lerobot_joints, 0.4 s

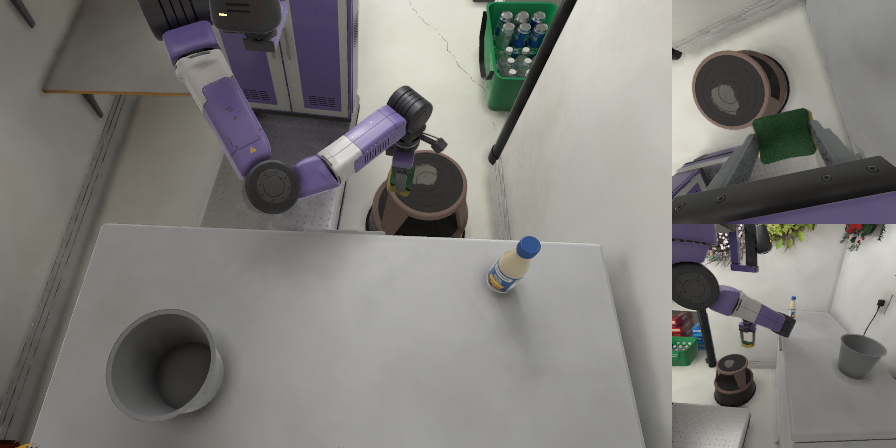R joints -32 60 -98 106 -121 88 53, 323 462 662, -3 4 -100, 100 -5 -4, 71. Torso joints 308. Camera 983 429 1666, -44 -10 -89, -16 99 -4
{"j1.pos": -32.0, "j2.pos": 60.3, "j3.pos": -97.7, "j4.pos": 106.2, "j5.pos": -121.2, "j6.pos": 88.5, "j7.pos": 52.8, "grip.pos": 64, "t1.pos": 307.9}

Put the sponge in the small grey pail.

{"j1.pos": -27.4, "j2.pos": 68.4, "j3.pos": -92.3, "j4.pos": 109.7, "j5.pos": -104.9, "j6.pos": 98.2, "j7.pos": 61.0, "grip.pos": 64, "t1.pos": 307.8}
